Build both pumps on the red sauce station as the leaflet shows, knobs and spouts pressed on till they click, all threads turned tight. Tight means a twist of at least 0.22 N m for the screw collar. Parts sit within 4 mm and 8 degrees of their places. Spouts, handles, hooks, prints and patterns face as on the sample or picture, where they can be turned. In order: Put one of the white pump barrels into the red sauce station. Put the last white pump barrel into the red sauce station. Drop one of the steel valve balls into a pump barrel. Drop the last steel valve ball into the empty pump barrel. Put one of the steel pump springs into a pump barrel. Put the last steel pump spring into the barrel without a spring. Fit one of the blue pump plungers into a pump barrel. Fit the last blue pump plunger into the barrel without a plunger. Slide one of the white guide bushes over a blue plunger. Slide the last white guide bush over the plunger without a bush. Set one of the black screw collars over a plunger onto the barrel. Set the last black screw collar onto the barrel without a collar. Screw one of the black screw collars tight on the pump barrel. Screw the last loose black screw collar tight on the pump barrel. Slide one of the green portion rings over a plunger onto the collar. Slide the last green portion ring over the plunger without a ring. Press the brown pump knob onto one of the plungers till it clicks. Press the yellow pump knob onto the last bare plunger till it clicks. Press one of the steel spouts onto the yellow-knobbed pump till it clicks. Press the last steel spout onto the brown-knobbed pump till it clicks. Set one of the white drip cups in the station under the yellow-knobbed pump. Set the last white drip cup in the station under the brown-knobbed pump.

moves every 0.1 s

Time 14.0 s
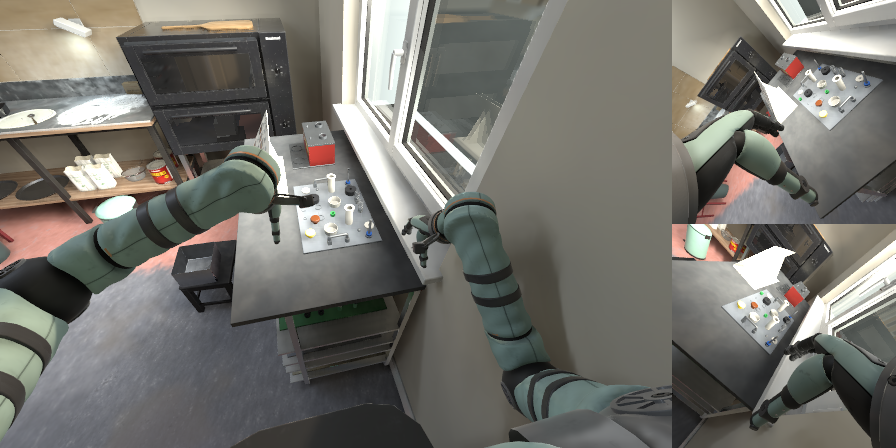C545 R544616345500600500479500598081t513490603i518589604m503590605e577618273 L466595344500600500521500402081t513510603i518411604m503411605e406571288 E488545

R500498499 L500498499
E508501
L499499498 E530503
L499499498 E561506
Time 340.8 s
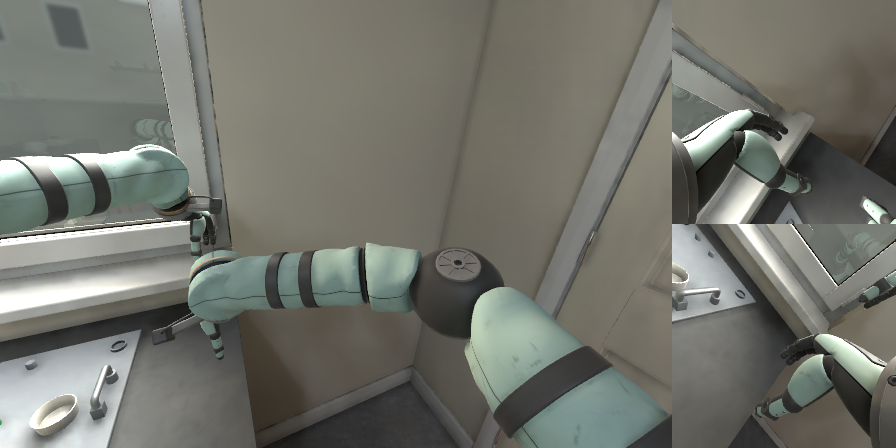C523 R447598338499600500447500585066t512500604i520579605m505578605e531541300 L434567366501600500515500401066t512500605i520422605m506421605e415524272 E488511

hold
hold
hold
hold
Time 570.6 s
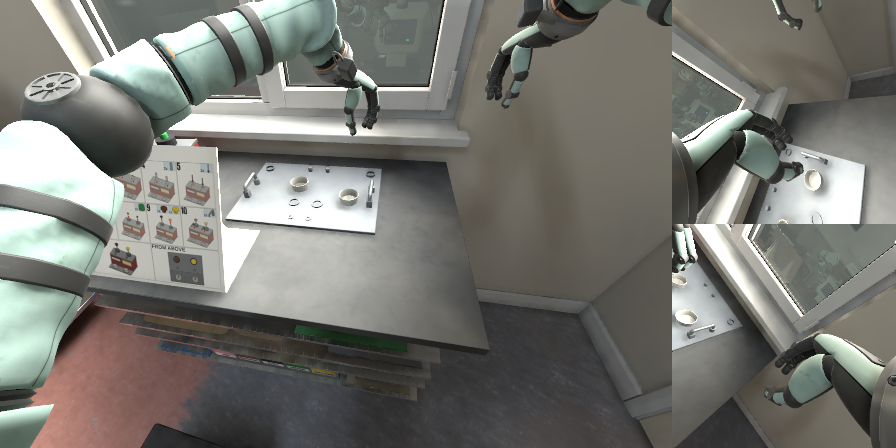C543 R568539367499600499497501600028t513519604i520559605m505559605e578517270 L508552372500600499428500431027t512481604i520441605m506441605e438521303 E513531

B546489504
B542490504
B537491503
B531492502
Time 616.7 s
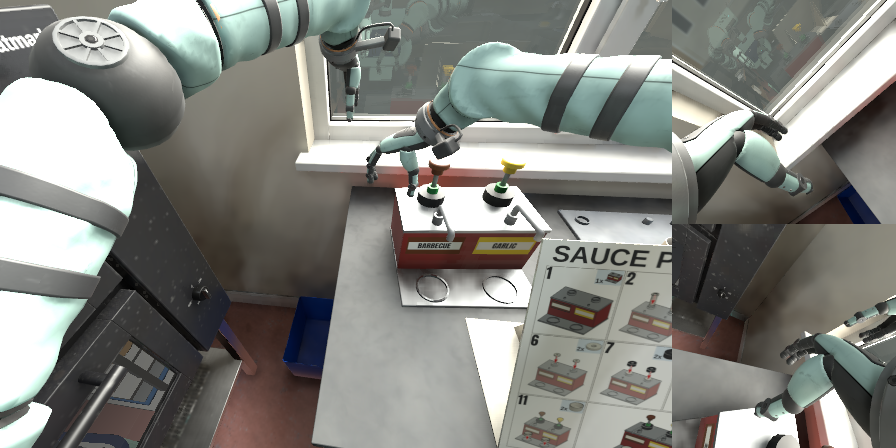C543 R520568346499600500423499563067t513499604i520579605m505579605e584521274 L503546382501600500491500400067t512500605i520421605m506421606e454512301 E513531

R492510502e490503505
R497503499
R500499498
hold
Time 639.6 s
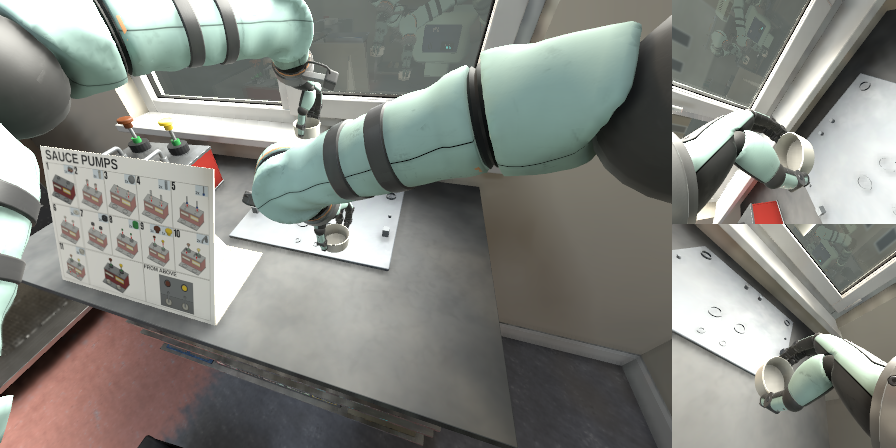C543 R493583330499600500552500585049t513510604i520570606m505571605e540509273 L481552379481598505472500404047t513493604i520434605m506433605e432508299 E513531

Re512520513
Re516524514
Re510520511
hold
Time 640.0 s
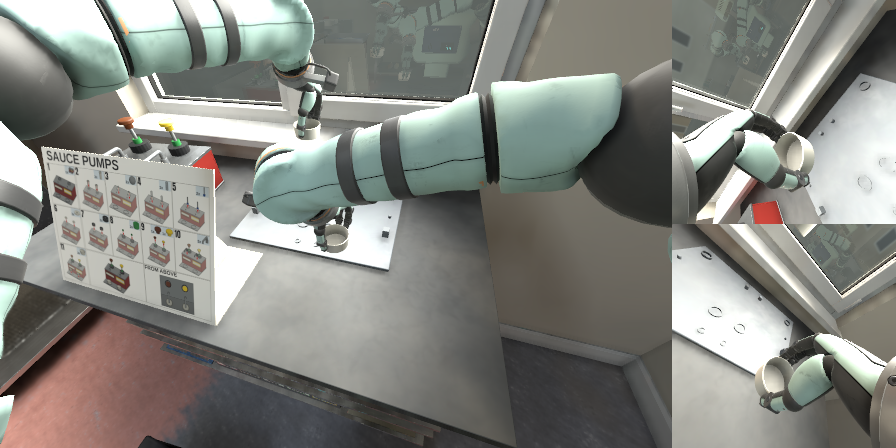C543 R493584330500600500552500585049t513510604i520570606m505571605e545517278 L481553379481598505472500404047t513493604i520434605m506433605e432508299 E513531

hold
R501498498500500500500
hold
hold
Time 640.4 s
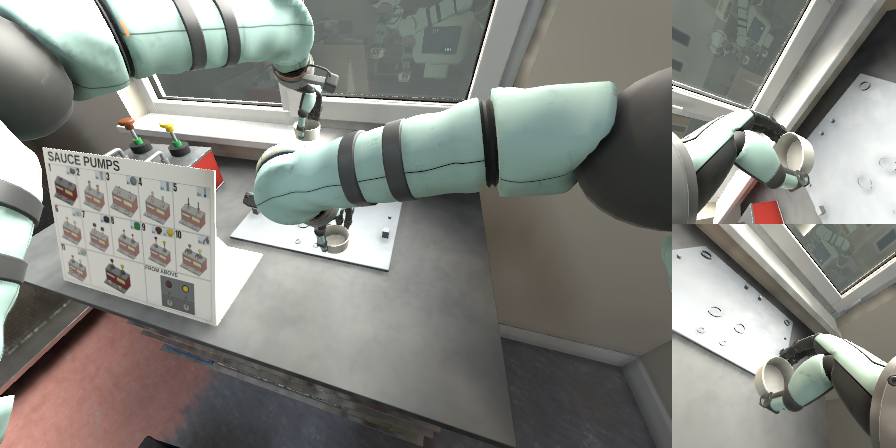C543 R493584330500600500552500585049t513510604i520570606m505571605e546517278 L481553379481598505472500404047t513493604i520434605m506433605e432508299 E513531

B498501500
B492502499
Lt499489499i500506499m500505499 B484505497
B476508496
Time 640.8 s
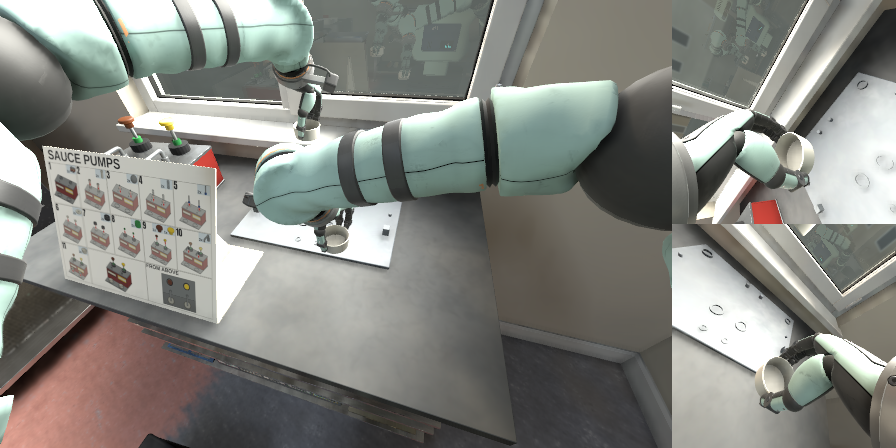C543 R493584330499600500552501585049t513510604i520570606m505571605e545517277 L481553379480598505472499404047t512493604i520434605m506433605e431508298 E513531

B467511495
B460513494
R499498497 B454515493
B448517492
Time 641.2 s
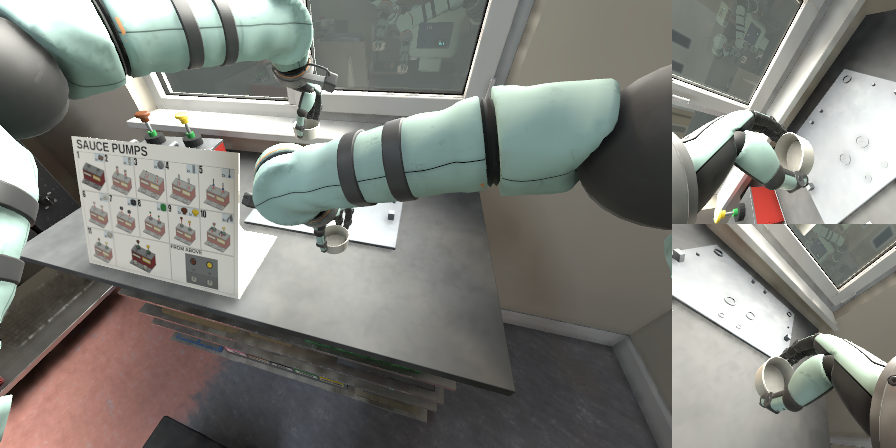C543 R493584330500600500552500585049t513510604i520570606m505571605e545517278 L481553379481598505472500404047t511494604i520434605m506433605e432508299 E513531

Lt502489500 B443519491
B440520491
B437520491
B435521490
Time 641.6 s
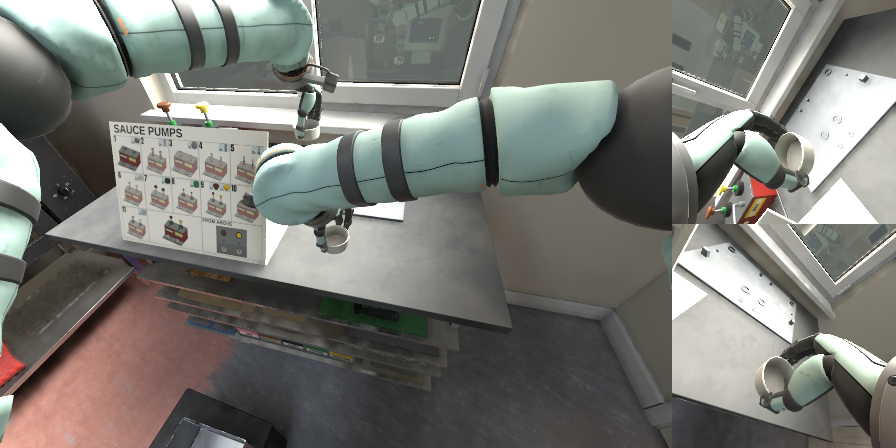C543 R493584330500600500552500585049t513510604i520570606m505571605e545517278 L481553379481598505472500404047t512494604i520434605m506433605e432508299 E513531

B435522490
B436521490
B438520490
B440520491
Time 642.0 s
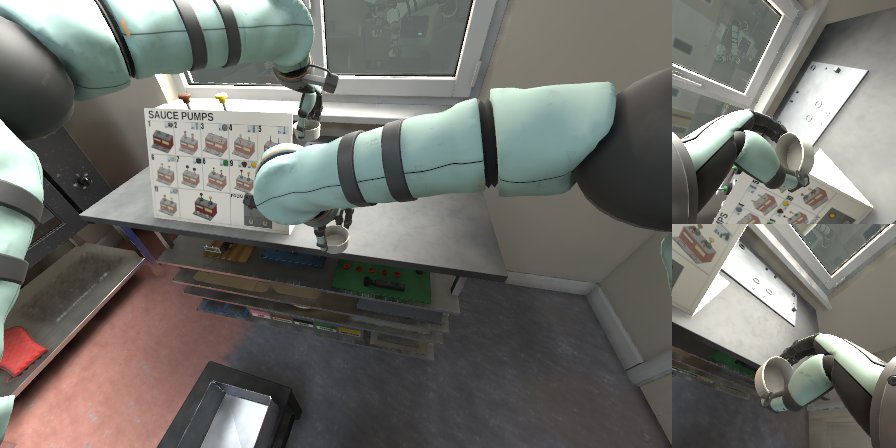C543 R493584330500600500552500585049t513510604i520570606m505571605e546518279 L481553380481598505472500404047t512494604i520434605m506433605e433509300 E513531

B444519492
B450516492
B456514493
B462512494
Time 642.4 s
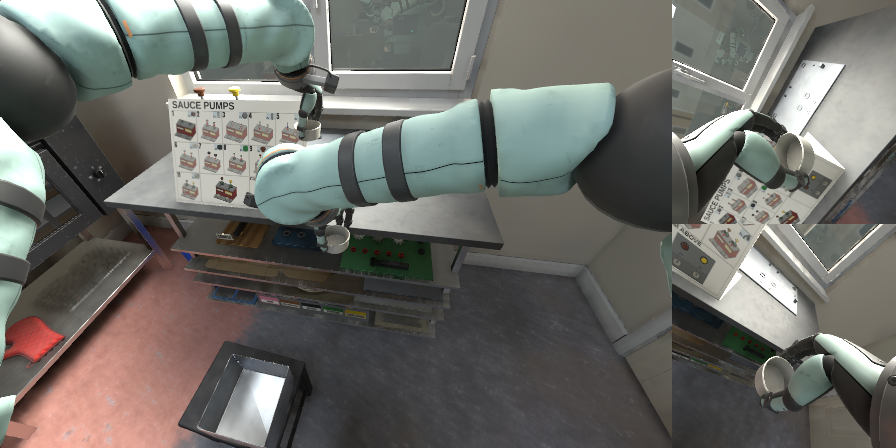C543 R493584331500600500552500585049t513510604i520570606m505571605e545518277 L481553380481598505472500404047t512494604i520434605m506433605e432509299 E513531

B469510495
B477508497
B486505498
B494502499
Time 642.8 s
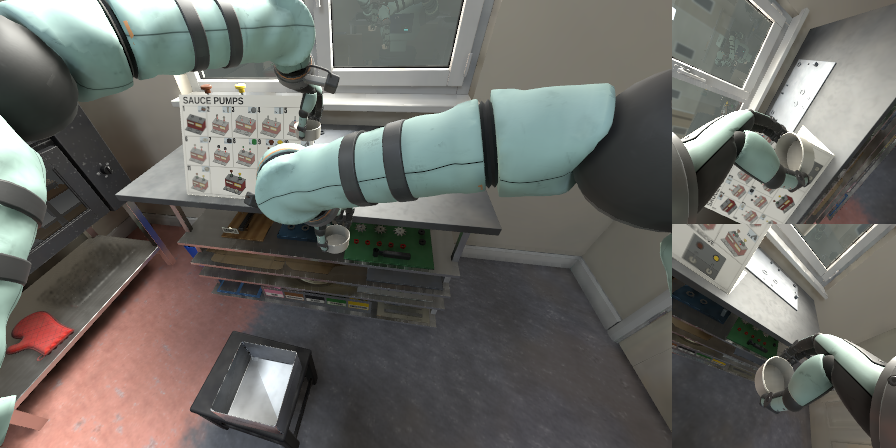C543 R493584331500600500552500585049t513510604i520570606m505571605e546518280 L481553380481598506472500404047t512494604i520434605m506433605e433509301 E513531

B498503498
B497509496
B495517492
B493525488
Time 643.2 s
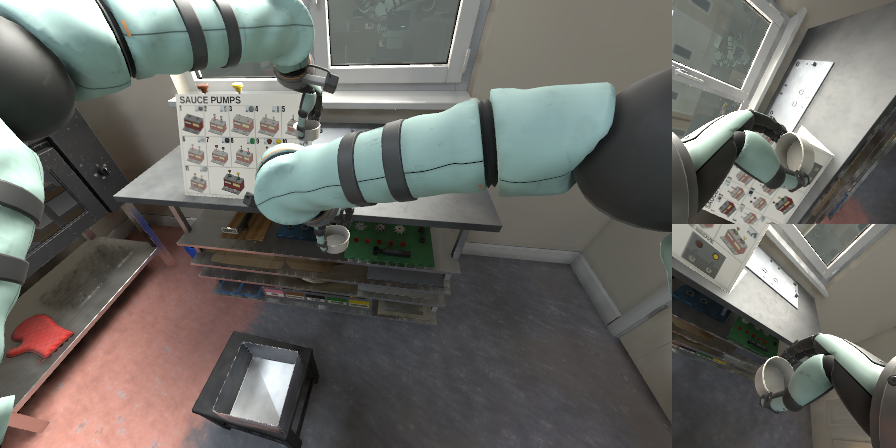C543 R492584330499600500552501585049t513510604i520570606m505571605e543517278 L481553379480598505472499404047t512494604i520434605m506433605e430508299 E513531

B491533486
B488539483
B487545480
B486550477
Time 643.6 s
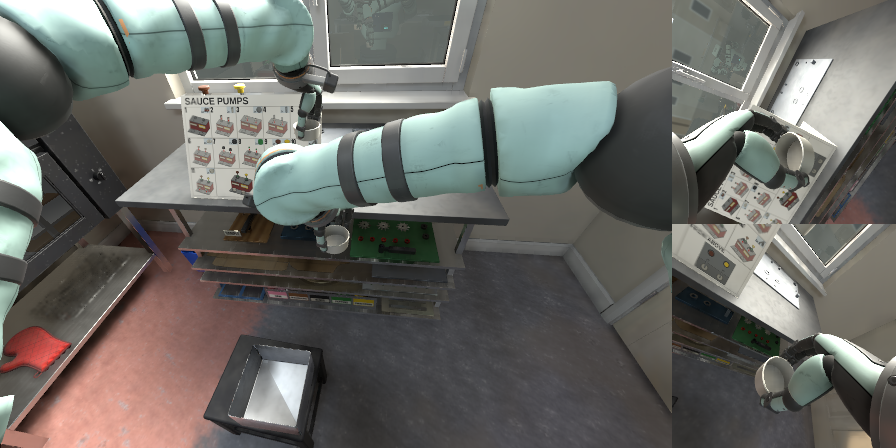C543 R493584330499600500552500585049t513510604i520570606m505571605e543517278 L481553379480598505472500404047t512494604i520434605m506433605e430508300 E513531

B484555475
B483559473
Rt502512499i500495499m499494499 B482562472
B481564471
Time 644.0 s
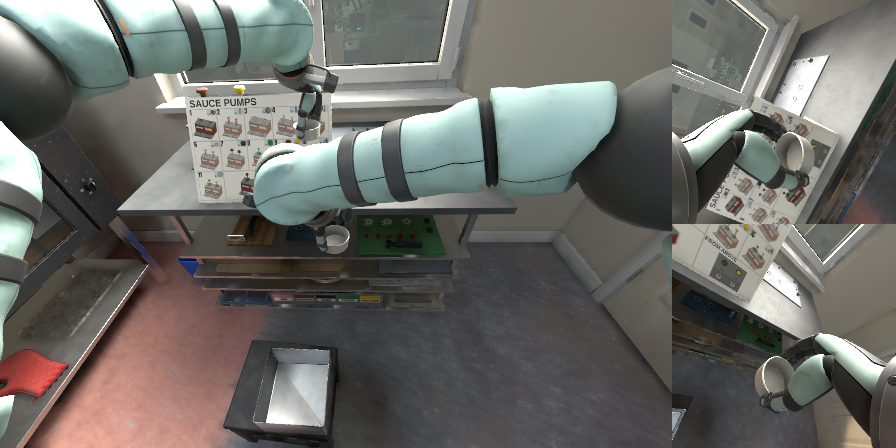C543 R493584330499600500552500585049t513510604i520570606m505571605e545517278 L481553379480598505472500404047t512494604i520434605m506433605e432508299 E513531

Lt502489499i499506499 B481567470
B481568469
B481568470
B481566471
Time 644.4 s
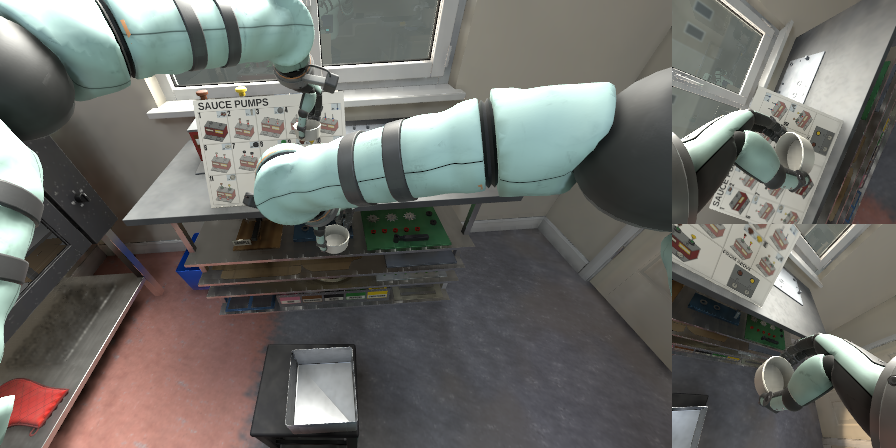C543 R493584330500600500552500585049t514510605i520570605m504571605e546518278 L481553379481598505472500404047t513494604i520434605m506433605e432508300 E513531

B482564471
Rt500512499 B483561472
B483558473
B484554475
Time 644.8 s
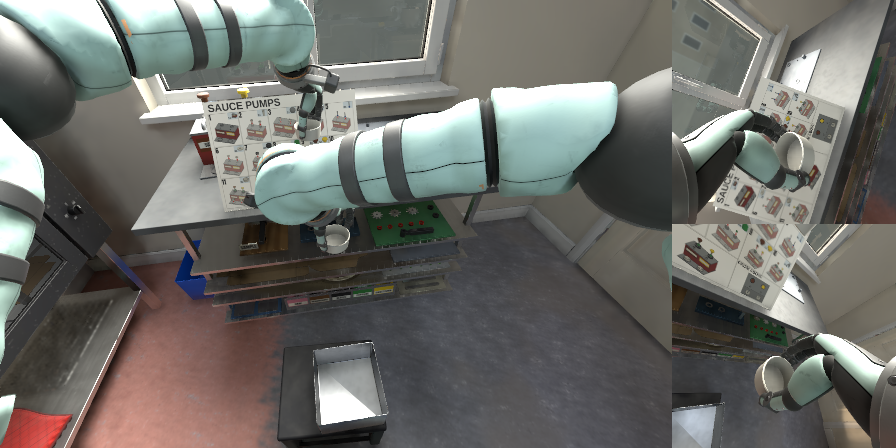C543 R493584330500600500552500585049t514510605i520570605m504571605e546517278 L481553379481598505472500404047t514494604i520434605m506433605e433508300 E513531

B486549478
B488544481
Rt499511499m501494499 B489537483
Lt500489500 B491530486
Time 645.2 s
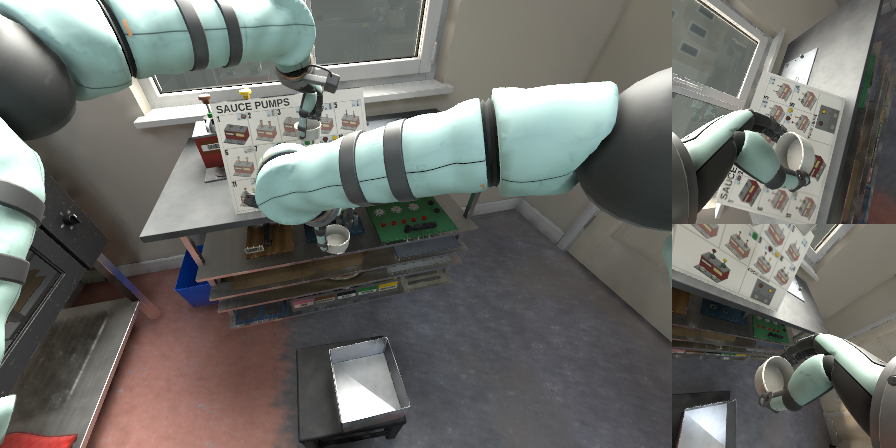C543 R494584330500600500552500585049t514510605i520570605m504571605e547517278 L482553379481598505472500404047t514494604i520434605m506433605e434508300 E513531

B493523490
B495516493
B497508496
hold
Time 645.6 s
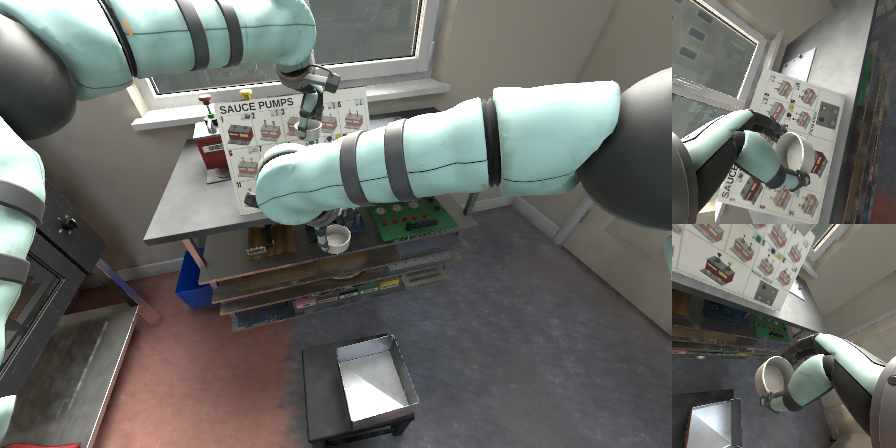C543 R494584330500600500552500585049t513510605i520570605m505571605e547517278 L482553379481598505472500404047t513494604i520434605m506434605e434508300 E513531

hold
B500501500
B500505500
B500513500
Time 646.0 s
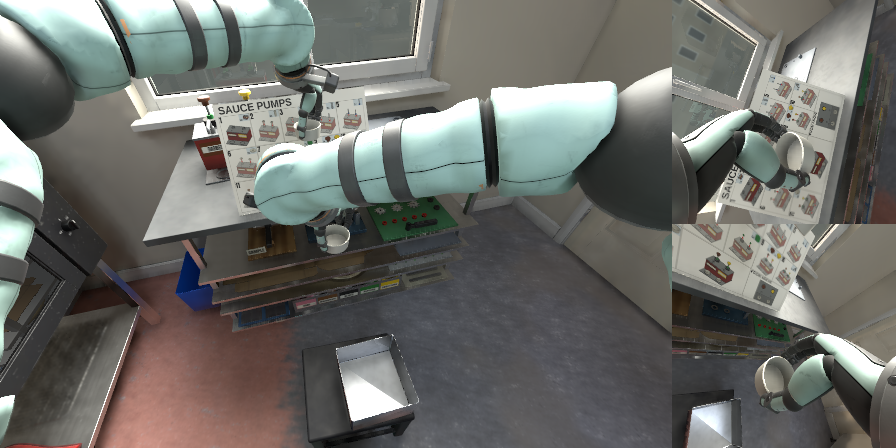C543 R493584330499600500552500585049t513510605i520570605m505571605e544517278 L481553379480598505472500404047t513494604i520434605m506434605e431508299 E513531

B500523500
B501533500
Lt499489500 B501541500
B501548499
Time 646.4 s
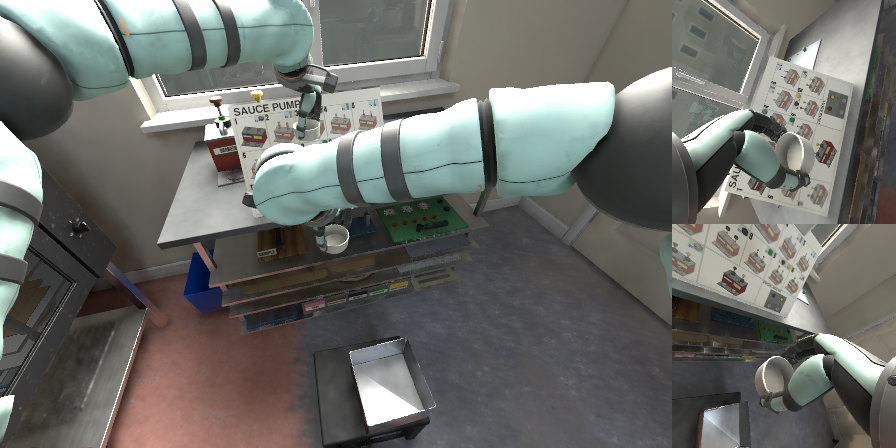C543 R493584330499600500552500585049t513510605i520570605m505571605e544517279 L481553379480598505472500404047t513494604i520434605m506434605e431508300 E513531

B501555499
B501560500
B501563500
B501566500
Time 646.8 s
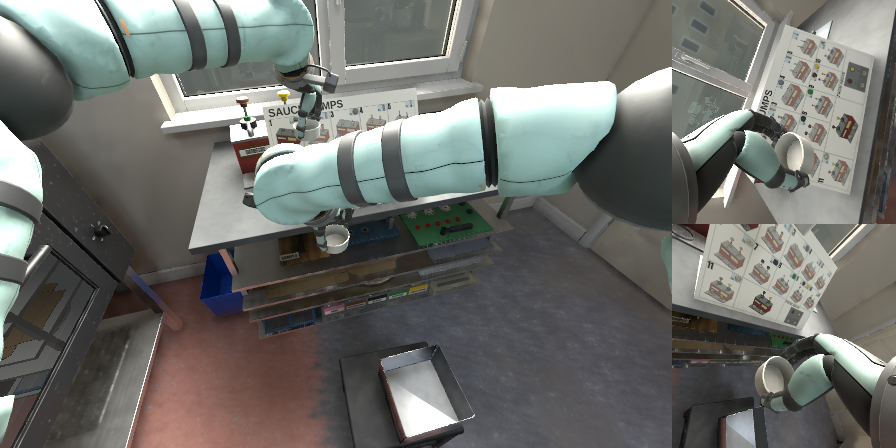C543 R493584330499600500552500585049t513510605i520570605m505571605e541517279 L481553379480598505472500404047t512494605i520434605m506434605e428508300 E513531

B501568500
B501567500
B501565500
B501562500
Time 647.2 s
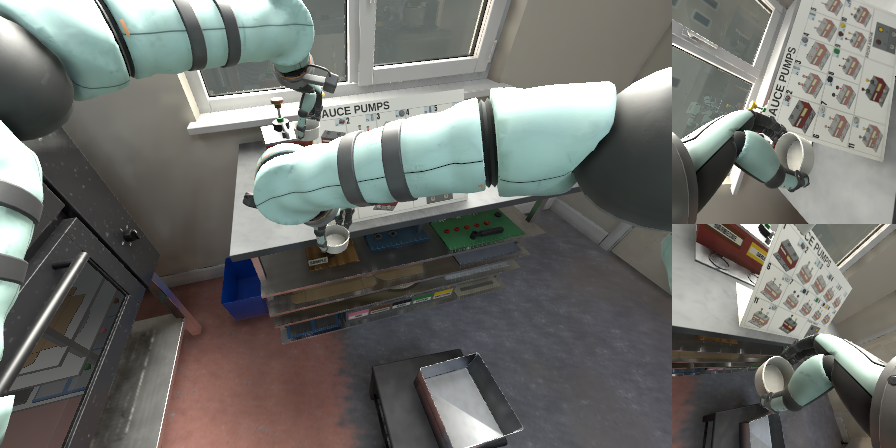C543 R493584330500600500552500585049t513510605i520570605m505571605e546517278 L481553379481598505472500404047t512494605i520434605m506434605e433508299 E513531

B501558500
B501552500
B501545500
B501537500
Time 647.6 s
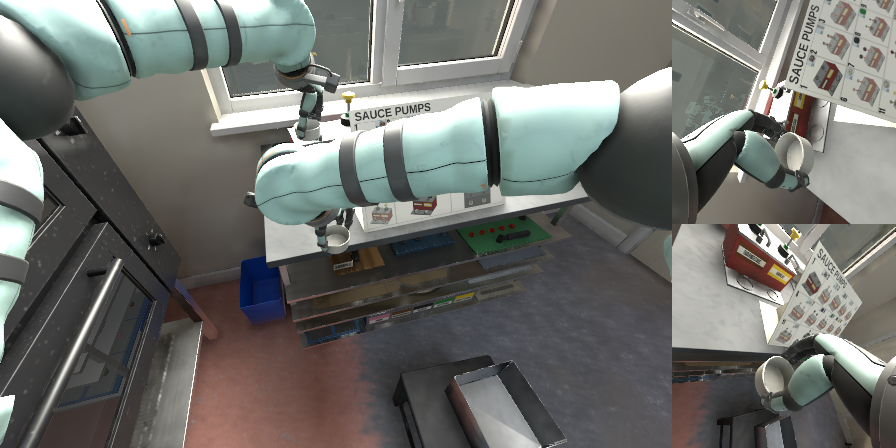C543 R494584330500600500552500585049t513510605i520570605m505571605e547517278 L482553379481598505472500404047t512494605i520434605m506434605e434508299 E513531

B500528500
Lt501488500 B500519500
B500510500
B503504500
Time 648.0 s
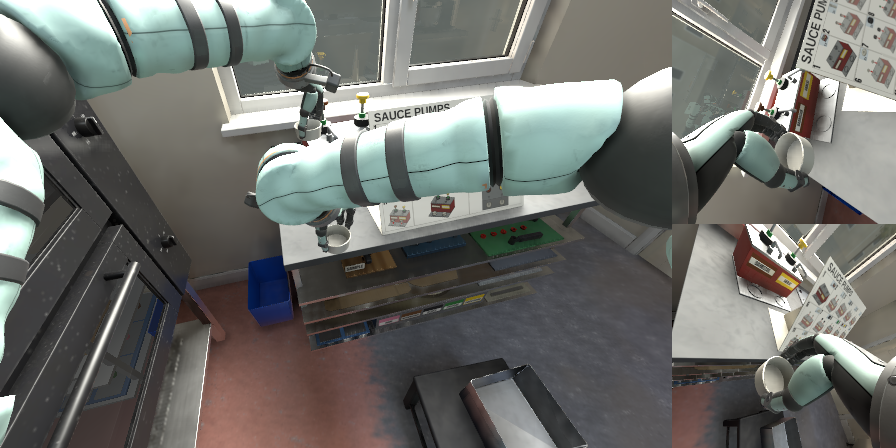C543 R494584330500600500552500585049t513510605i520570605m505571605e547517278 L482553379481598505472500404047t512494605i520434605m506434605e434508299 E513531

B510504500
B521508500
B531513500
B539518501
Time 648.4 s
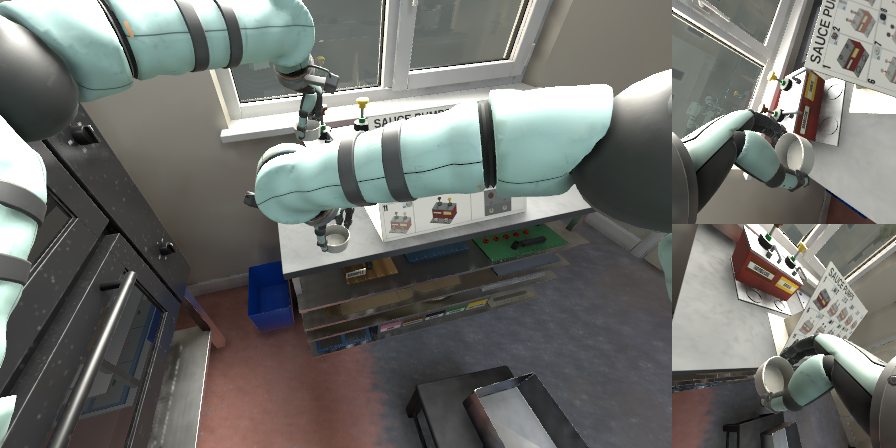C542 R493584331499600501552500585049t513510605i520570605m505571605e544518283 L481552380480598506472500404047t512494605i520434605m506434605e431509305 E513531

B546522501
B552524501
Rt501511499 B555525501
B556526501
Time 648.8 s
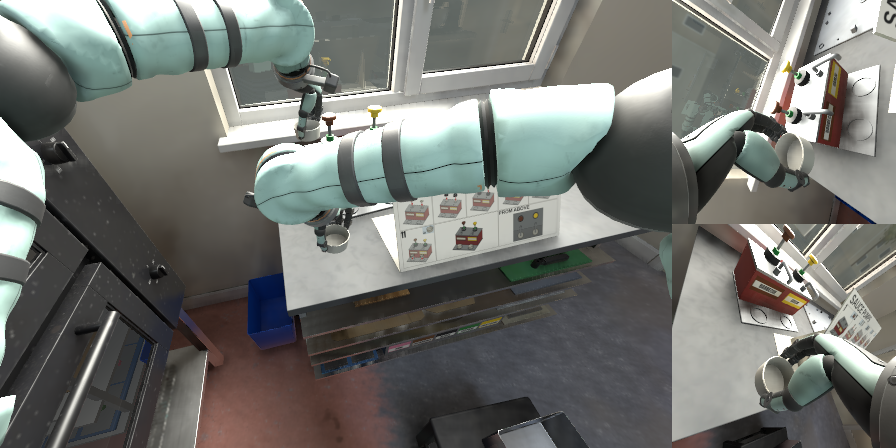C543 R493584330500600500552500585049t513510605i520570605m505571605e546518279 L481553380481598505472500404047t512494605i520434605m506434605e433509300 E513531

B556525501
B554524502
Lt502489499 B550523502
B544520501
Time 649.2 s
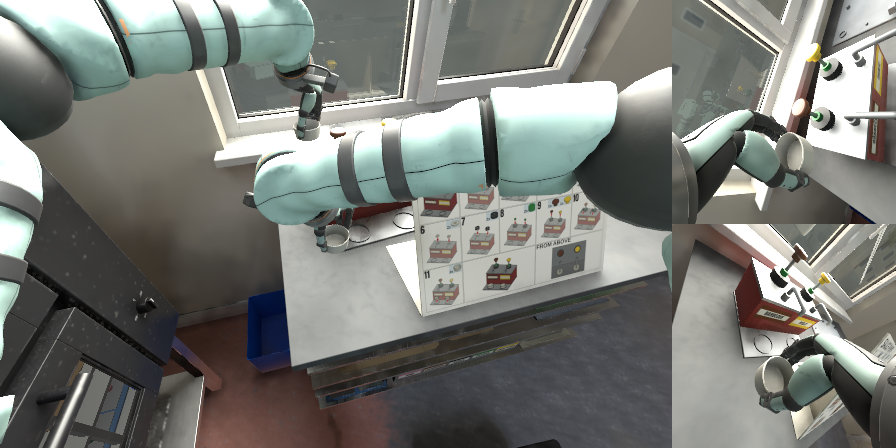C543 R493584330500600500552500585049t513510605i520570605m505571605e545517277 L481553379481598505472499404047t512494605i520434605m506434605e432508298 E513531

B536517500
B527513500
B517508501
B507503501
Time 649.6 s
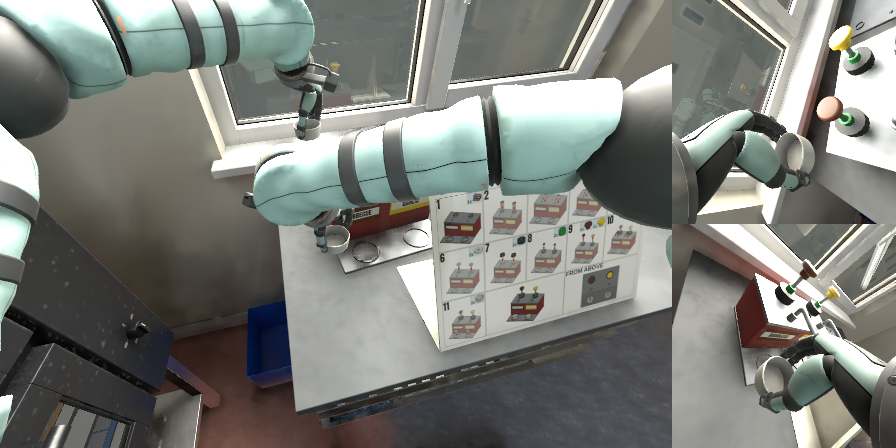C543 R493584329500600500552500585049t513510605i520570605m505571605e546517277 L481553378481598505472499404047t513494605i520434605m506434605e432508298 E513531

hold
hold
hold
hold
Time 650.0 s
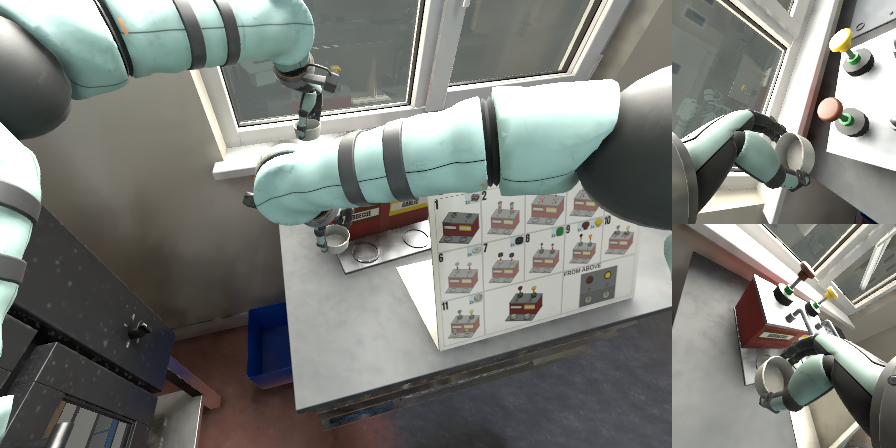C543 R493584330500600501552500585049t513510605i520570605m505571605e545517279 L481552379481598506472500404047t514494605i520434605m506434605e432508300 E513531

Lt499489500m500504500
hold
hold
hold
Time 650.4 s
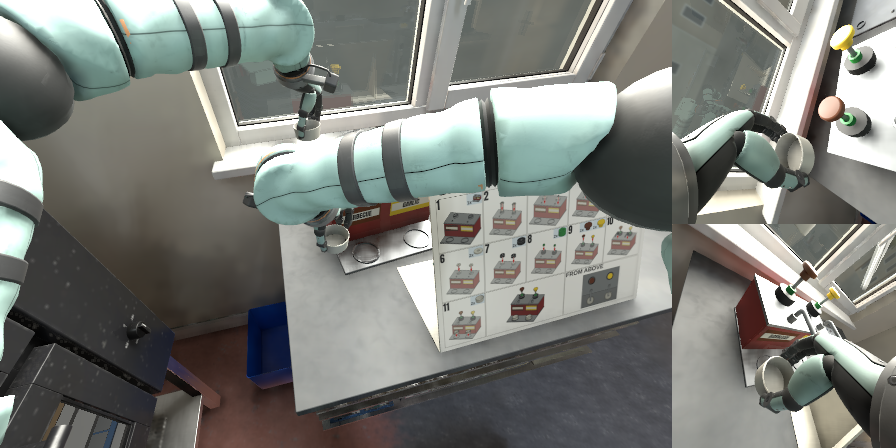C543 R493584330500600500552500585049t513510605i520570605m505571605e546517278 L481553379481598505472499404047t512494605i520434605m506433606e432508299 E513531

hold
R503507504500502500500
R506518510500506500500
R507528512500510500500
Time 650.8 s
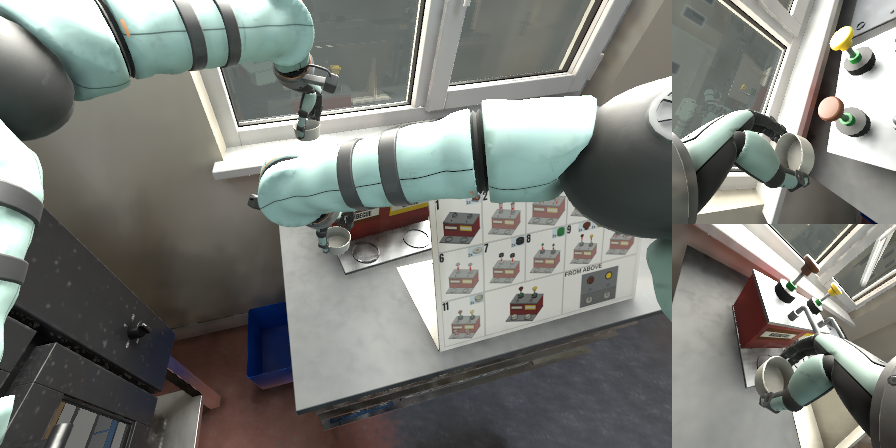C543 R494588333500600500556500583049t513510605i520570605m505571605e544520279 L481553379481598505472500404047t512494605i520434605m506433606e432508300 E513531

R508534512501512500500
R508534509501513501500
R508531507501512501500
R513523510501507500500 Lt502489499i499506500m500505499
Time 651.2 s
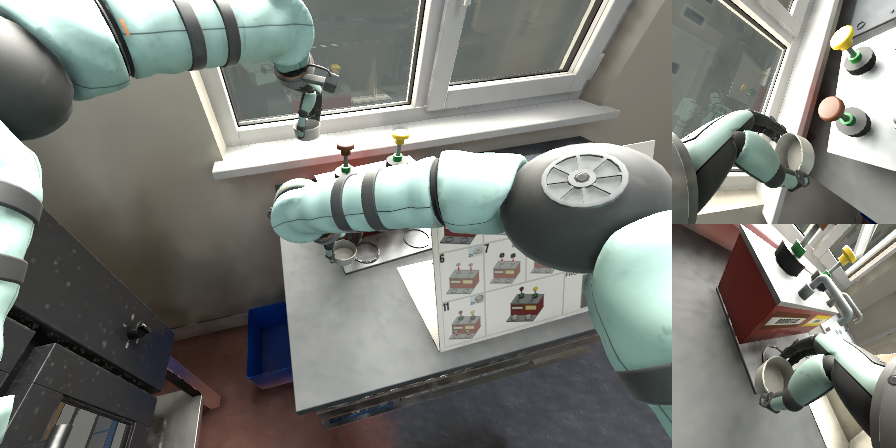C543 R497604337499600500571500571049t513510605i520570605m505571605e539532281 L481553379481598505472500404047t512494605i520434605m506433606e432508299 E513531

R519514514500503500500
R522507517
R523504517
R521503515501500500500
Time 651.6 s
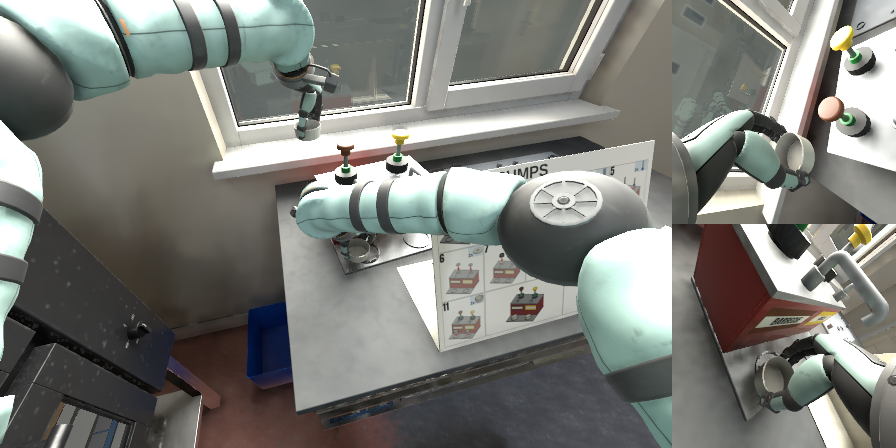C543 R506609345499600500572501569049t513510605i520570605m505571605e543537283 L481553379481598505472500404047t513493604i520434605m506433606e432508299 E513531

R517501513
R510500506
R503498501
Lt499489500
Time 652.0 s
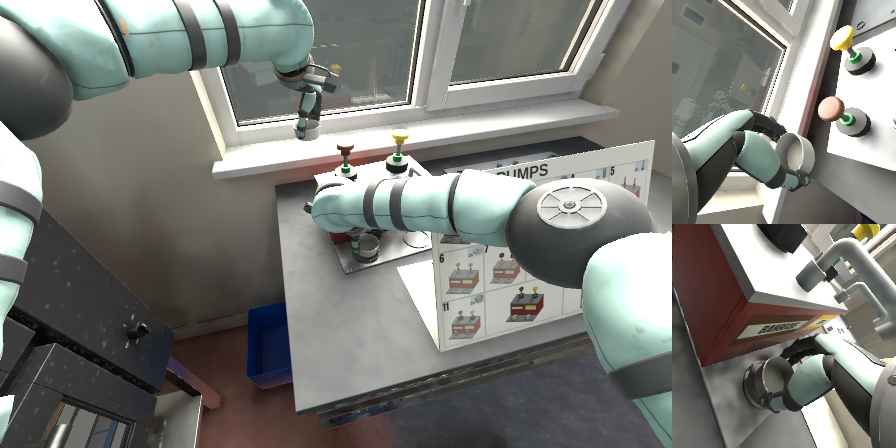C543 R510610349499600501572500569049t513510605i520570605m505571605e545539284 L481553379481598505472500404047t513493604i520434605m506433606e432508299 E513531

hold
hold
hold
hold
R500498499
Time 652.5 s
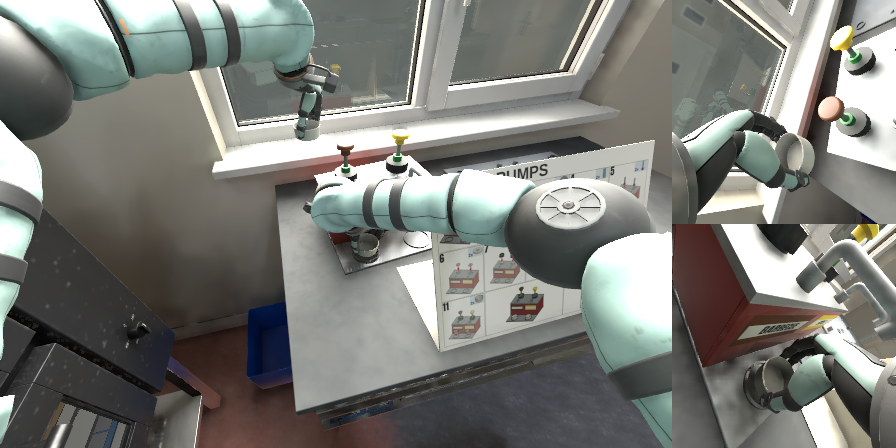C543 R510609349499600501572500569049t513510605i520570605m505571605e545539284 L481553379481598505472500404047t512493605i520434605m506433606e432508299 E513531

hold
hold
hold
R501501499499500499500
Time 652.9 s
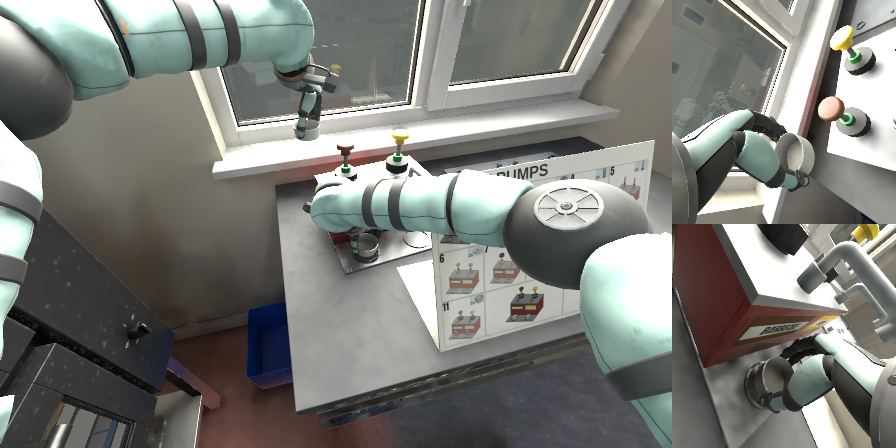C543 R510610349500600500572500569049t513510605i520570605m505571605e545539284 L481553379481598505472500404047t512493605i520434605m506433606e432508299 E513531

R500504499498500499500
R500506498498500499500
R500506498t500509499i499496500m500495499
R501503498t500503500i500499500m500498500
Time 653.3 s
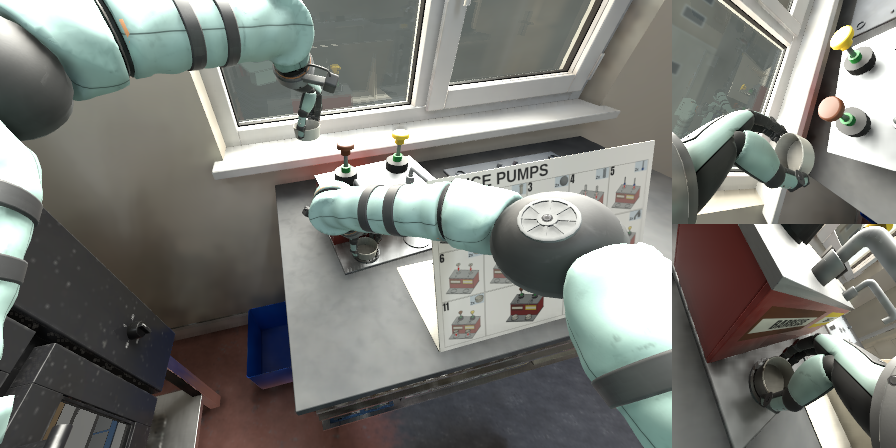C543 R510613349501600498572501569049t513509604i520570605m505571605e543542283 L481553379481598505472500404047t512493605i520434605m506433606e432508299 E513531

Rt500499500i500501500m500501500
Rt500499500i500501500
Rt500498500i500502500m500502500
Rt500498500i500503500m500503500
